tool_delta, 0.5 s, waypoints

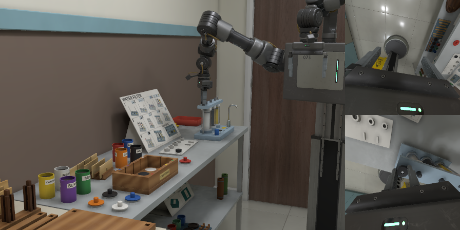R 168 319 2267, 0 100 0, -16 0 99, 27. L 512 121 1604, 0 100 0, -90 0 44, 110. Base. Camera 528, 0 17 99, 100 0 0

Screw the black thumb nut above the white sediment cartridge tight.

R499500502500500516515 L500500500 B500500500
